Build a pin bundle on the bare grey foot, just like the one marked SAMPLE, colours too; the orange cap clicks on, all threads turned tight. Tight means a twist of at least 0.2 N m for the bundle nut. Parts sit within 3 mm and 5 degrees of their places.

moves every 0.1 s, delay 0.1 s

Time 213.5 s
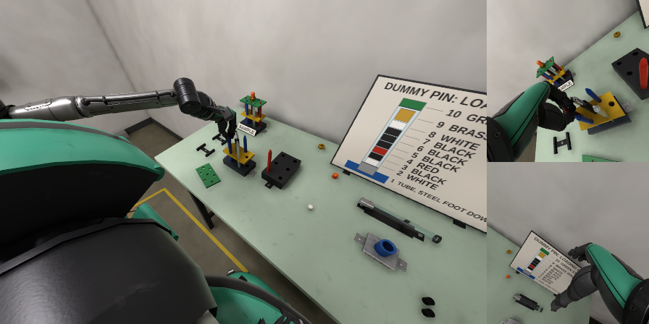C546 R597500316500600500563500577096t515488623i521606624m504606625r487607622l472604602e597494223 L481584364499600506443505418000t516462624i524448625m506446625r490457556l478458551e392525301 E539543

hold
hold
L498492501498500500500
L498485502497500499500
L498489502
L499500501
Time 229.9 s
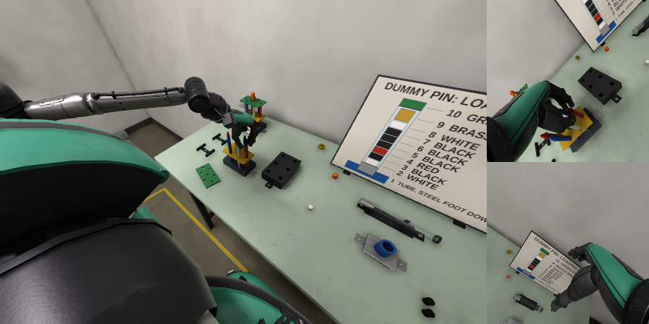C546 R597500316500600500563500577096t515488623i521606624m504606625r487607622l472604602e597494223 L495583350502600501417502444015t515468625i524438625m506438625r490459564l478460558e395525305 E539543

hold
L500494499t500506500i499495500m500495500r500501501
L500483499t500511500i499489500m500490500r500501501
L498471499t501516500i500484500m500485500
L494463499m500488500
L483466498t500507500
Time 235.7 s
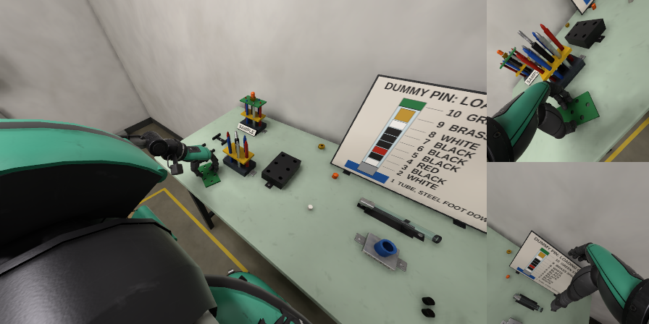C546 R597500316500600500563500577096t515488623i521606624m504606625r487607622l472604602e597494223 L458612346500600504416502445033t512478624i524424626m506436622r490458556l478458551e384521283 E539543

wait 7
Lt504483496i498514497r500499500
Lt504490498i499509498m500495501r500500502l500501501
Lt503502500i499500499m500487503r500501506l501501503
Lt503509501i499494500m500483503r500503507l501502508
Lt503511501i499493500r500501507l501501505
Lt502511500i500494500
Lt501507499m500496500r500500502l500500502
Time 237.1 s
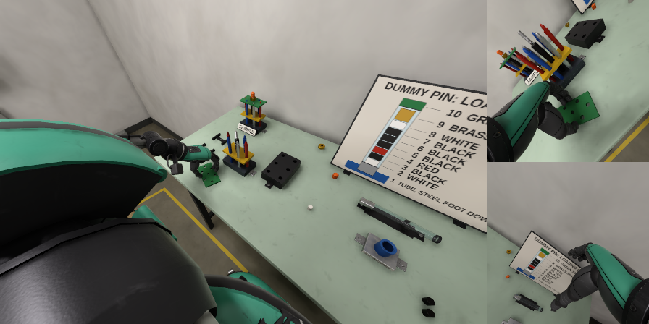C546 R597500316500600500563500577096t515488623i521606624m504606625r487607622l472604602e597494223 L458612346499600504416502446049t515484625i523420626m506421625r490460563l479461557e384521283 E539543

Lt500501500r500500502
Li500501500m500499500
Lm500501500
hold
hold
L500494500t500497500i500503500m500503500
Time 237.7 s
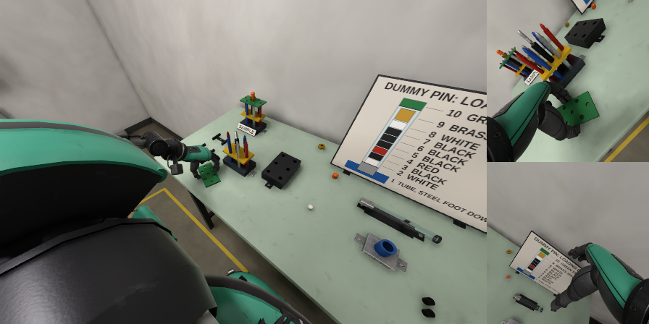C546 R597500316500600500563500577096t515488623i521606624m504606625r487607622l472604602e597494223 L458612346499600504416502445056t515489625i524418626m506418625r490460566l478461559e384521283 E539543

L500488500i500502500m500501500
L500484500t500490499i500505499m500505499r500500498l501500499
L500482500t499500500i500501500m500501500r501500500l501500501
L500483500t500493499i500504500m500504500r500500499l501500500
L500487500t500503500i500499500m500499500r500500501l500500501
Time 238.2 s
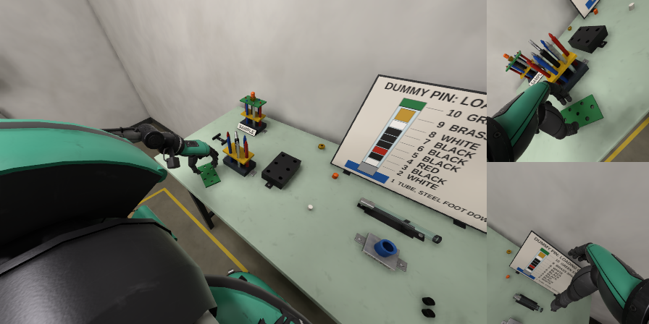C546 R597500316500600500563500577096t515488623i521606624m504606625r487607622l472604602e597494223 L458605346499600504416502445047t515484624i524422625m506422625r490460566l479461559e383520280 E539543

L500493499i500499500m500499500
hold
hold
hold
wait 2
L500502501500502500500
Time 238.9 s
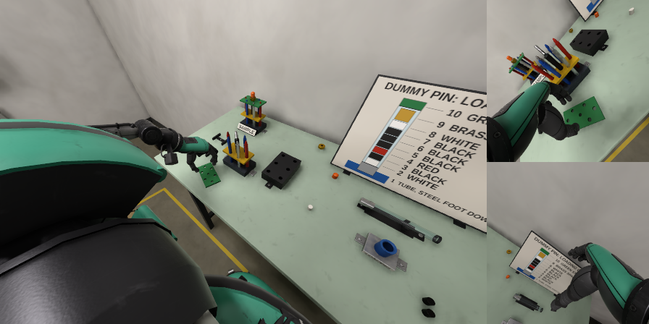C546 R597500316500600500563500577096t515488623i521606624m504606625r487607622l472604602e597494223 L458603346499600504416502445049t515485624i524422625m506421625r490460566l479461560e383519278 E539543

L501505502500505500500
L501510502500506500500
L501514502500505500500
L501516501
L500515500500501500500
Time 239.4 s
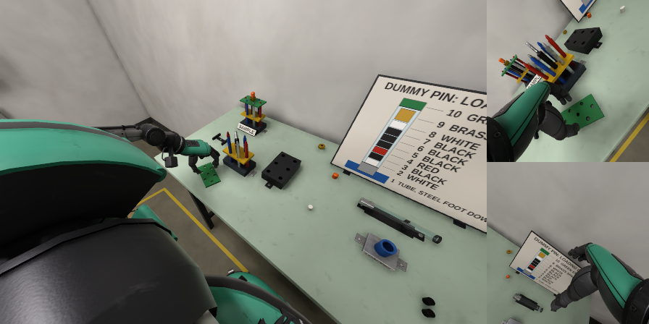C546 R597500316500600500563500577096t515488623i521606624m504606625r487607622l472604602e597494223 L458608347500600504412502452049t515485624i524422625m506421625r490460566l479461560e384521281 E539543

L500513500
L500509500
L500505500
hold
hold
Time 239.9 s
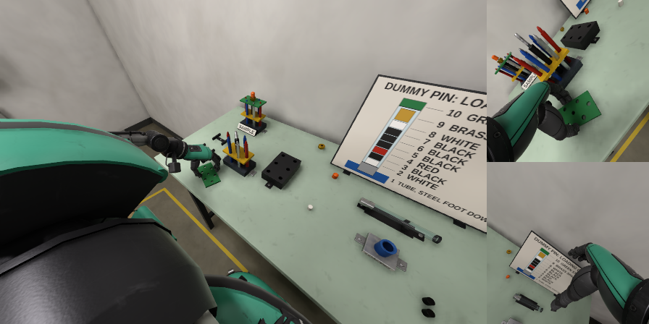C546 R597500316500600500563500577096t515488623i521606624m504606625r487607622l472604602e597494224 L458612347500600504412501453049t515485624i524422625m506421625r490460566l479461560e385522285 E539543

Lt500495500i500505500m500505500
hold
Lt500495500i500505500
Lt500495500i500505500m501500500
Li500505500
Lt500495500i500505500
Lt500499500i500501500m500501500
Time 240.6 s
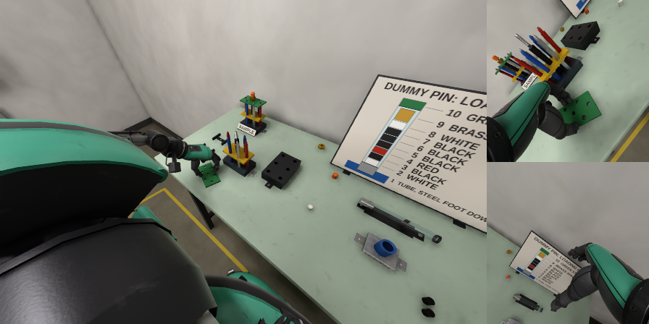C546 R597500316500600500563500577096t515488623i521606624m504606625r487607622l472604602e597494224 L458612347500600504412502452042t515483625i524427626m507424625r490460566l479461560e385522285 E539543

Lt501491499i500505499m499504499r500500499l500500499
Lt501483497i499509498m499508498r500500497l500500497
Lt502477495i499511497m499511497l501500497
Lr500500497
Lr500500497l501499498
Ll500500498
Lr500500497l500500498
Lr500500497l500500498
hold
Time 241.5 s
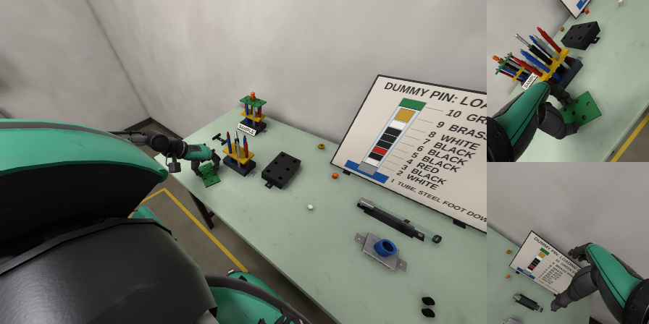C546 R597500316500600500563500577096t515488623i521606624m504606625r487607622l472604602e597494224 L458612347500600504412502452042t515482625i524427625m506424625r490460561l479460555e385522285 E539543

Lr500499497l500499498
hold
hold
Lr499499499l500499499
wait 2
L499500500r500498499l500500499
L499497500
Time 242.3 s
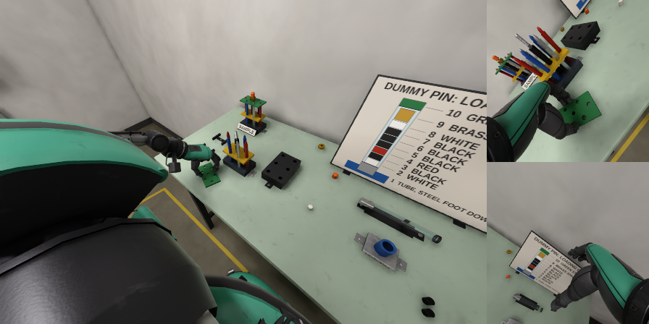C546 R597500316500600500563500577096t515488623i521606624m504606625r487607622l472604602e597494224 L458612347500600504412502452042t515482625i524427625m506424625r490458557l478458552e385522285 E539543

L500493500e499502496
L500488500e498502493
L500477499e497499488
L500466499e496497484
L500457499m500499500e497497483
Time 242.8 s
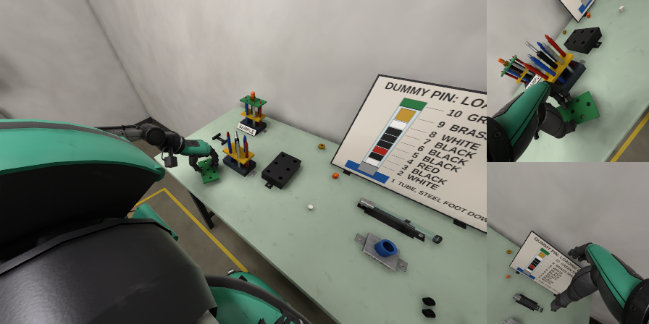C546 R597500316500600500563500577096t515488623i521606624m504606625r487607622l472604602e597494223 L458603347500600504412502453033t512477624i525423626m506435622r490457556l478458551e383521279 E539543

L500451500e497497483
L500448500e498499485
L501448500e499500490
L503451501499499500500e499500495
L507455502499497500500e501500504
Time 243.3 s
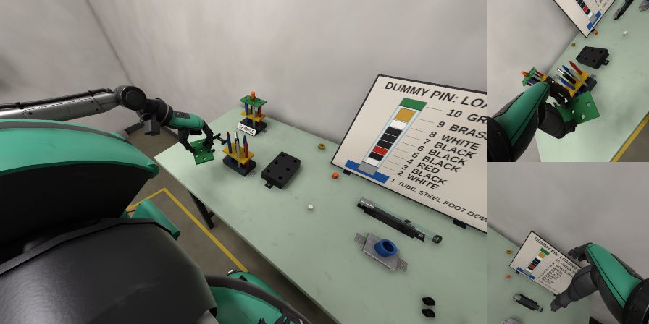C546 R597500316500600500563500577096t515488623i521606624m504606625r487607622l472604602e597494223 L459576347500600504412501452033t512477624i525423626m506434622r490457556l478458551e382520272 E539543

L517466507499494500500
L528478512499491499500
L539490515498487499500
L546496518498485500500
L547499518499485500500
